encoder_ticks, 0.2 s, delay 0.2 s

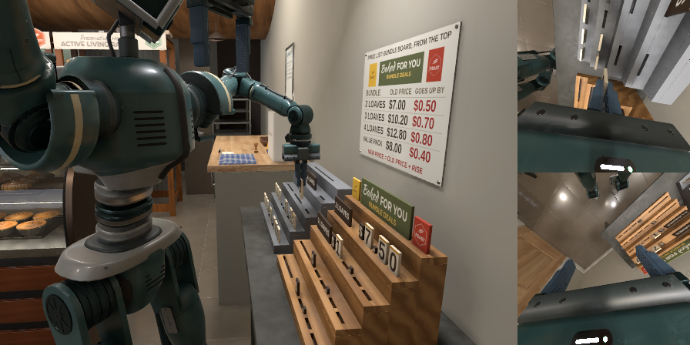R joints 144 29 -97 104 -39 98 -104, 301 -81 1343, 0 0 -100, 0 100 0, 110. L joints 46 112 -63 129 92 -67 -40, 261 444 1030, 3 0 -100, 87 50 3, 5. Torso joints 492. Base. Camera 571 -542 1288, -41 89 -22, 91 42 0
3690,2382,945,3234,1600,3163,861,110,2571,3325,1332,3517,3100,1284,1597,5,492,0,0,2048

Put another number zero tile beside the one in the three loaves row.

3689,2382,945,3234,1600,3163,860,110,2570,3107,1462,3554,3010,1146,1827,0,492,0,0,2048
